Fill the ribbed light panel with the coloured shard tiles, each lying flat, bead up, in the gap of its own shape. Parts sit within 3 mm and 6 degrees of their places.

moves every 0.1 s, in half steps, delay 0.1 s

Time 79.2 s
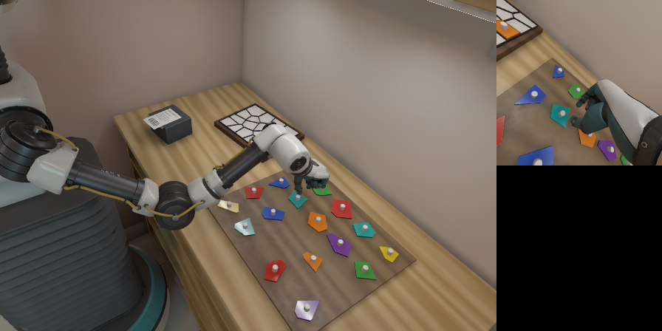C543 R541677411500600500584500554011t515529624i515565625m506544574r490540566l479539560e452664377

R467496381500566500500
R462498387500568500500
R458496395498568501500
R457496404498566501500
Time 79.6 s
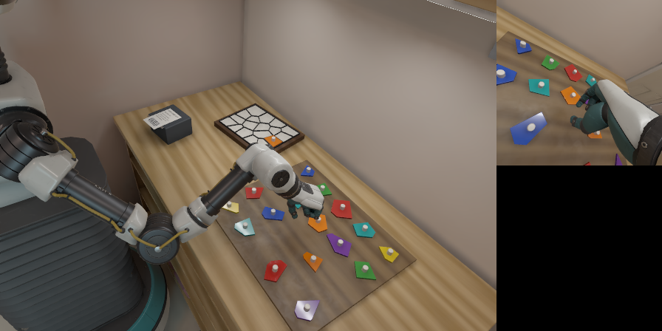C543 R536677391501600500598499518011t515529624i515565625m506544574r490540566l479539560e447668363

R454496409500568500500
R451498412500568500500
R450502420500566500500
R450510427500562503500
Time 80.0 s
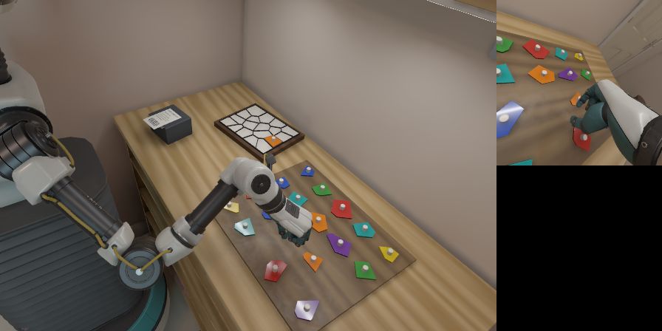C543 R528677373501600500597499474011t515529624i515565625m506544574r490540566l479539560e440668347

R457520442500552503500
R468528459498536501500
R480528478500520500500
R490518490500508500500
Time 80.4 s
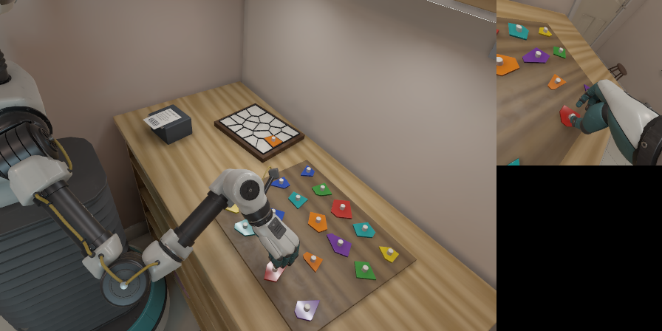C543 R520682360500600500581500441011t515529624i515565625m506544574r490540566l479539560e435667337

R496506498
R498500501
hold
hold
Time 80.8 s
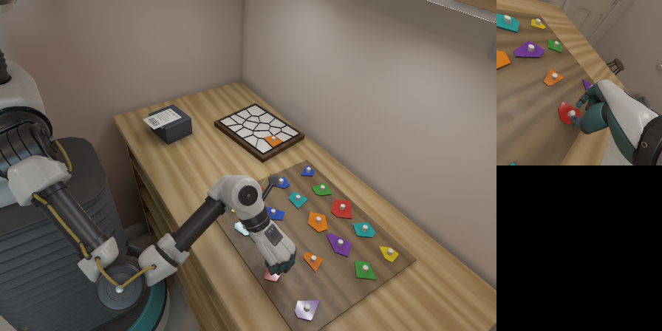C543 R519684359500600500579500439011t515529624i515565625m506544574r490540566l479539560e434668337

hold
R497508502
R497520502t500505500i500496500
R496524501
R497514500t500505500i500496500
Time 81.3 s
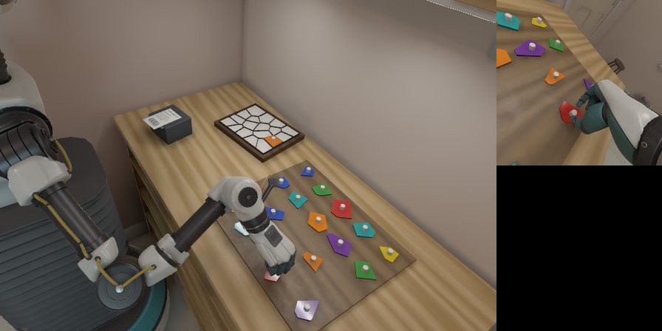C543 R519687360500600500580500440008t515531624i515563625m506544574r490540566l479539560e433669337

R497506500t500505500i500496500
Rt500504500i501496500
Rt500501500i500499500
Rt500504498i500496498m500500498r500500499l500500499
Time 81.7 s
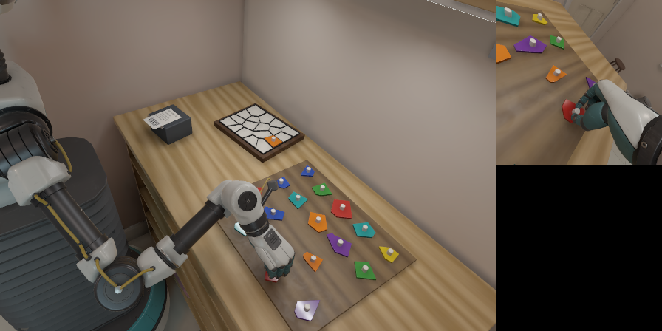C543 R519688359500600500580500439003t515535625i516560625m506544574r490540566l479539559e433670337

Rm500500497r500500497l500500497
Rt500506499i501495499m500500497
Rm500500497r500500497l500500497
R498490501m500500497r500501498
R498478501r500501498
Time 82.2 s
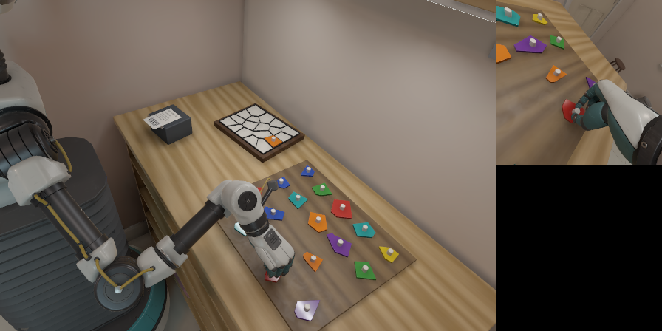C543 R519688359500600500580500439002t515535625i516560626m507544571r490540562l478540556e433670337

R498454501
R497430500
R497420500
R496428501
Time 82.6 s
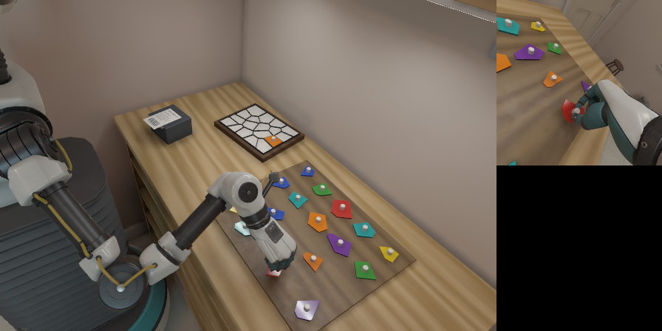C543 R519679359500600500580500439002t515535625i516560626m507544569r490541561l478539555e435667337

R497450502
R498474501
hold
hold
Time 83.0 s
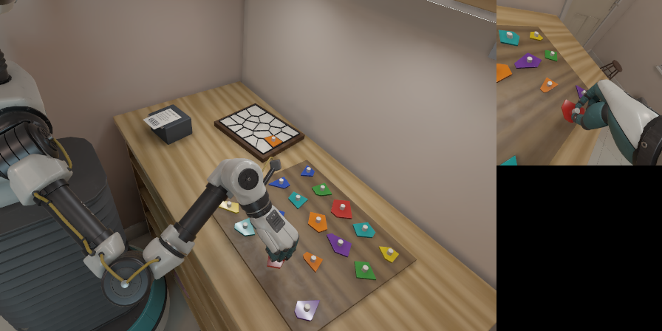C543 R519671359500600500580500439002t515535625i516560626m507544569r490541561l478539555e439663337

hold
B500500501
B501501511
B501502527
B502503538
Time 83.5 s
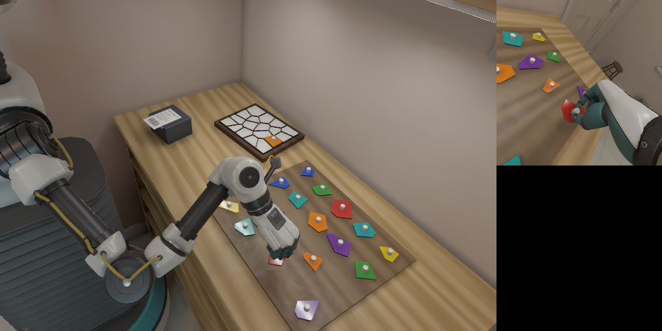C543 R520671363500600500581500441002t515535625i516560626m507544569r490541561l478539555e440663338

Rt501505498m500500499l500501499 B502502537
B501501524
hold
hold
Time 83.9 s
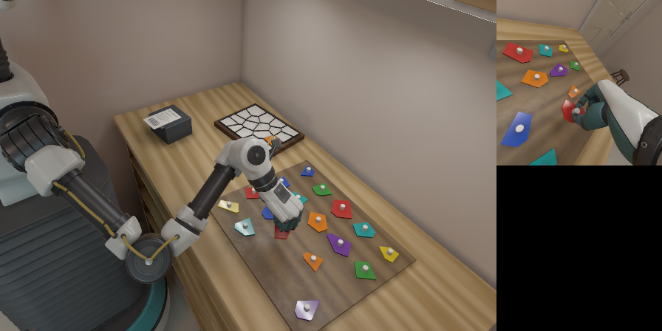C543 R524672380500600500586500449002t515535624i516560626m507544568r490541561l478540555e446663349

hold
hold
hold
R508496519500490500500
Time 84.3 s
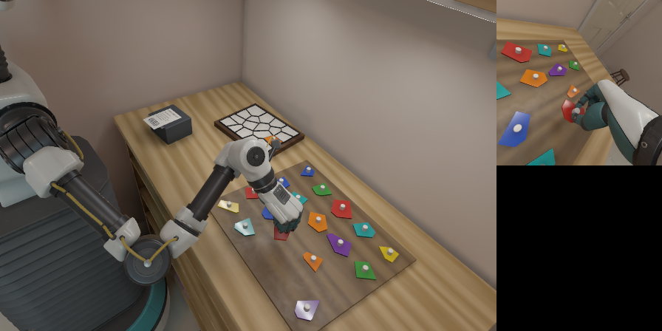C543 R523672379500600500586500448002t515535624i516560626m507544568r490541561l478540555e446663348

R517496538500480500500
R528496565500468500500
R534496585500458500500
R536496604500448500500
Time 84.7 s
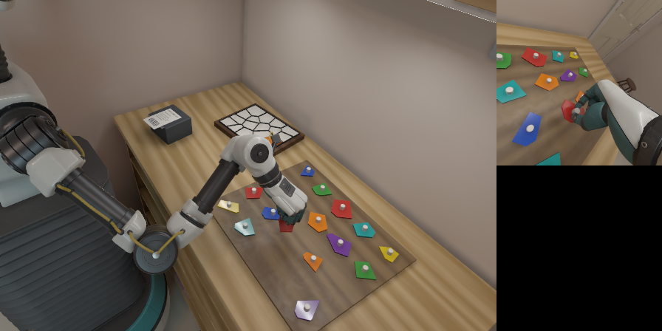C543 R529671390500600500594500466002t515535624i516560626m507544568r490541561l478540555e449668363

R535496615500442500500
R530496622499440498500
R524496624500440497500
R515496626502438499500t502505499
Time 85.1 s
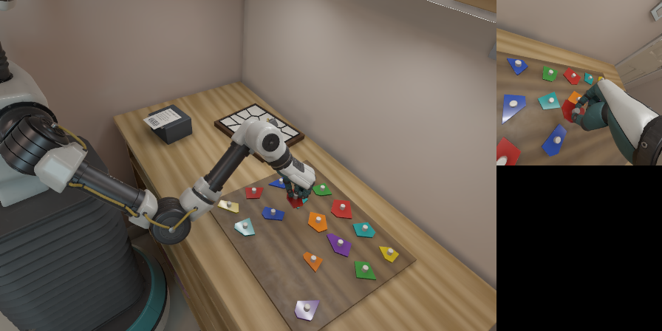C543 R534671409499600499600501499002t515535624i516560626m507544568r490541561l478540555e451669379

R508496626502438499500
R501496627502438499500
R493498627502438499500
R485496626502438499500
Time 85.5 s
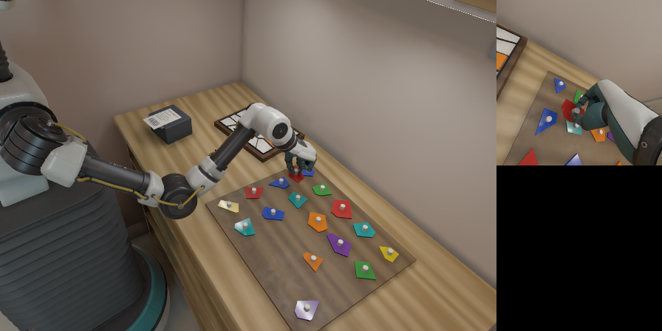C543 R536672437499600500590501544002t516535625i516560626m507544568r490541561l478540555e452664400

R479496626502438499500
R471496622502438499500
R464496622500436500500
R457496617500434500500
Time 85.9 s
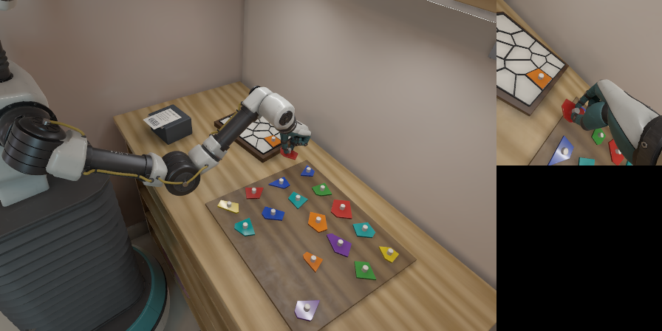C543 R533672459500600500568500574002t516535625i516560626m507544568r490541561l478540555e452659411

R452494617502434499500
R447496610502434499500
R442496607502434499500
R440504595502438499500
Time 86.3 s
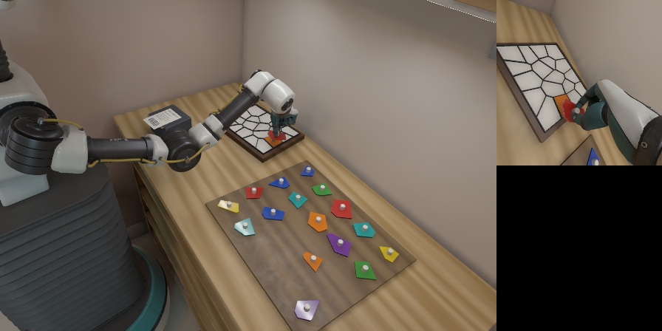C543 R524672481500600499529501596002t516535625i516560626m507544568r490541561l478540555e451649423

R445514579502446499500
R458524553500462500500
R472528532500476500500t499504499
R486520514
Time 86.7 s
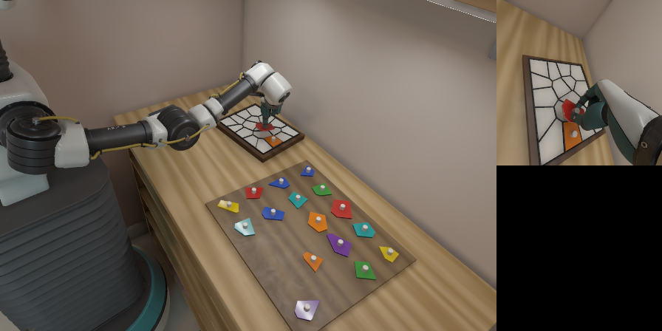C543 R514676496500600499495501600002t516535625i516560626m507544568r490541561l478540555e450636433

R492510503
R497500500502500499500
hold
hold
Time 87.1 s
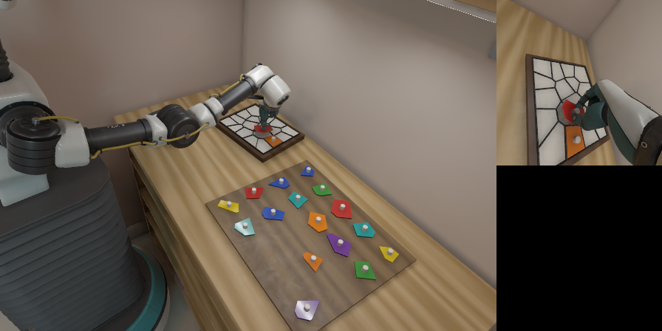C543 R514678497500600500494500600002t515535625i516560626m507544568r490541561l478540555e450636433

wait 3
R495496497
Rt501505499
R495496497
hold
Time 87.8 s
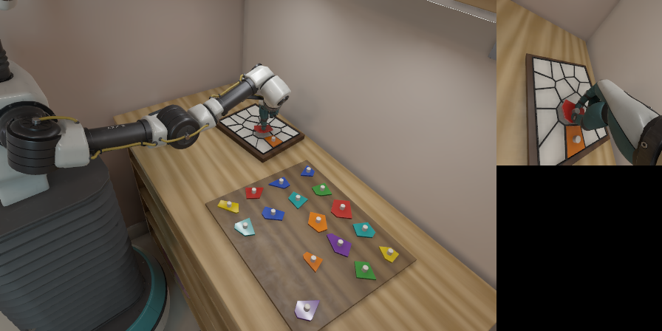C543 R514678496500600500494500600002t515535625i516560626m507544568r490541561l478540555e450637433

hold
hold
R496506498500502500500
R495516497500506500500
R495522497
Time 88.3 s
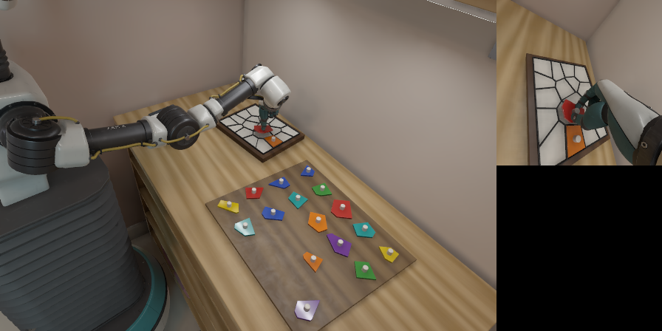C543 R514679496500600500495500600002t516535625i516560626m507544568r490541561l478540555e450639432

R494516499
R496510501
R494506499t500504499i500496499
R496502498t500501500i500499500
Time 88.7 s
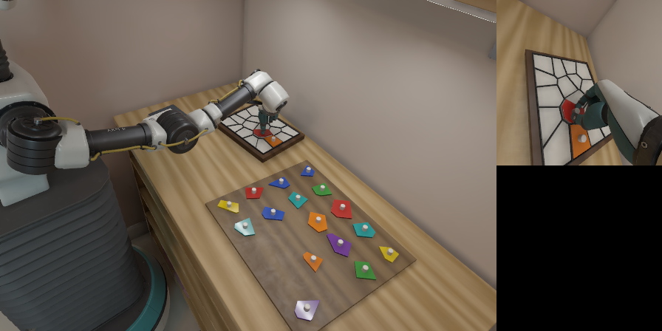C543 R514683496500600500496500600002t516535625i516560626m507544568r490541561l478540555e449641432

R496500498t500499500i500501500
Rt500497500i500503500
Rt500496500
hold
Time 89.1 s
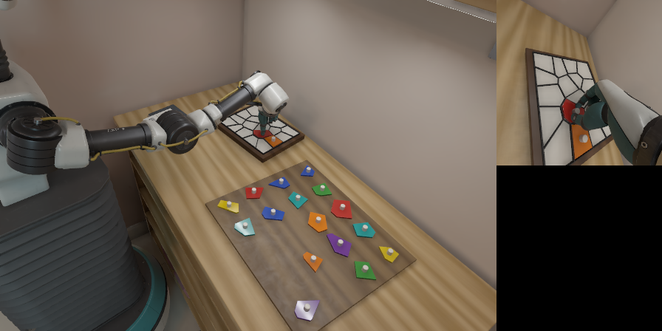C543 R514684496500600500496500600005t515533625i516562626m507544568r490541561l478540555e449641432

Ri500500499m500500502r500500502l500500502
Ri500499500r500499503
R497488500t500497500i499503500m500500502
R497474500m500500502r500500502l500500502
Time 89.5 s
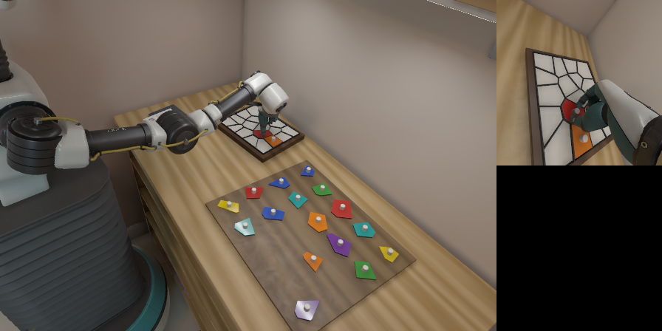C543 R514683496500600500496500600008t515530625i516563626m507544570r490540564l478540556e449641432

R495464491r500500502
R493464472500502500500m499500502r500500502
R492474445500504500500m499500502
R490480419500504500500l501499502
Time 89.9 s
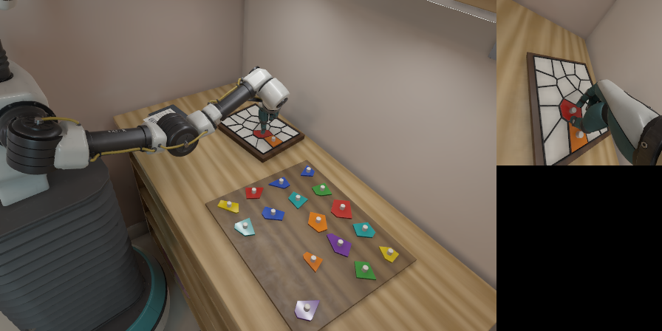C543 R513678491500600500498500600012t515528625i515566626m506544573r490540566l478540558e449646429

R484488398498504501500m500500502
R478492385l501499501
R475496377498498501500
R472498374500492500500i500499500
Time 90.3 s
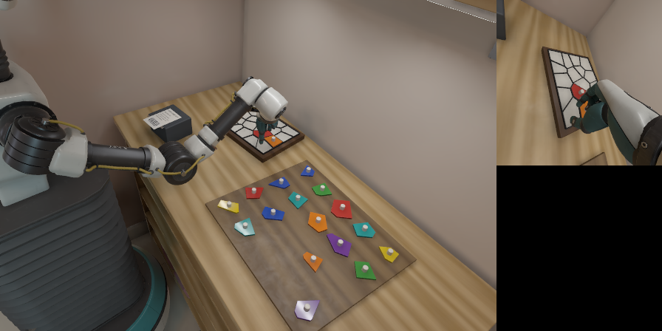C543 R511676473500600500500500600012t515528625i515566626m506544574r490540566l479539560e449658419

R467498374500486500500
R461496376500480503500
R456496377500472503500
R455496378500464503500
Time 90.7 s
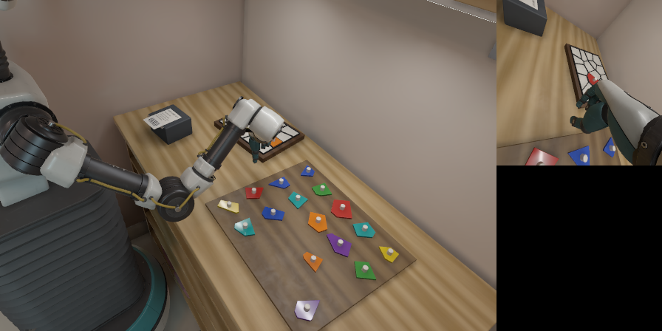C543 R504676449501600500490500599011t515528625i515565626m506544574r490540566l479539560e450668396

R450496382498458501500
R447496384500454503500
R446500390500452503500
R447510397501450502500
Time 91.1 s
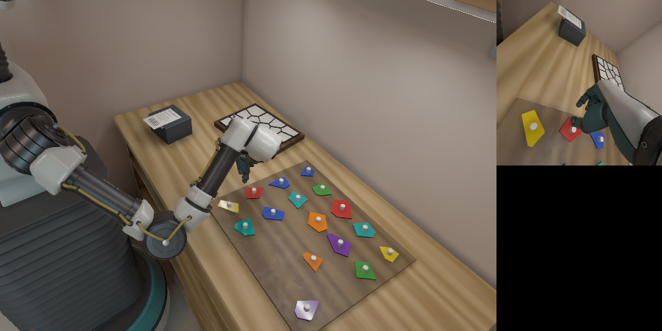C543 R495677426501600499462501593011t515528625i515565626m506544574r490540566l479539560e451666366

R454520419501458502500
R468528446501470502500
R483526472501484502500
R493518488
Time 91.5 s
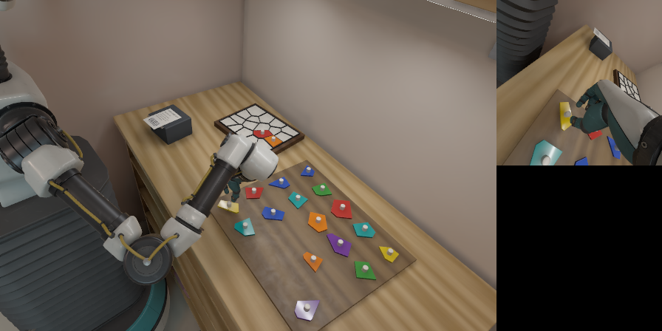C543 R487682411501600500440500580011t515528625i515565626m506544574r490540566l479539560e448657344

R498506497
R497500500
hold
hold
hold
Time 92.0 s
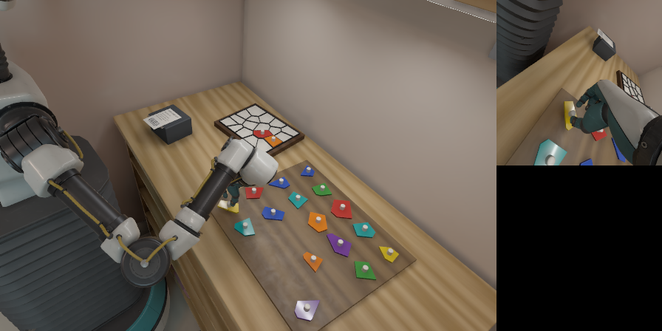C543 R487683411500600500439500580011t515528625i515565626m506544574r490540566l479539560e447657343

hold
R498496501
R500496503
hold
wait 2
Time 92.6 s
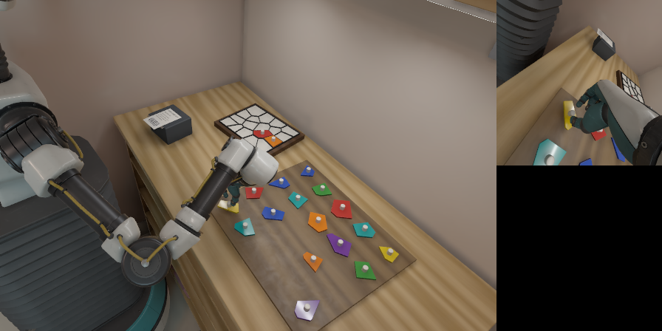C543 R487683411500600500440500580011t515528625i515565626m506544574r490540566l479539560e448657344

R498510501
R498522501t500507500i501494500
R497524500
R497514500t500507500i501494500
R497506500t500507499i500494500
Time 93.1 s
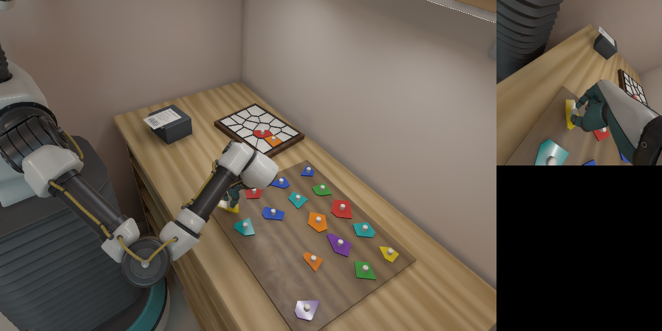C543 R487687411500600500439500580005t515533625i516561626m506544574r490540566l479539560e447659345

Rt500504499i500497499
Rt501506498i501495498m500500498r500500498l500500498
Rm500500497r500500497
Rr500500497l500500497
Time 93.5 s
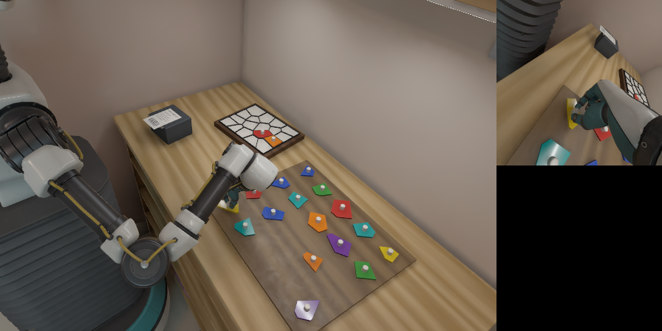C543 R487688411500600500439500580002t515535625i516560626m506544574r490540566l479539559e446660345

Rt500504498m500500497r500500497
hold
R497490500m500500497r500501498l500501499
R497480500
R501460507500502500500
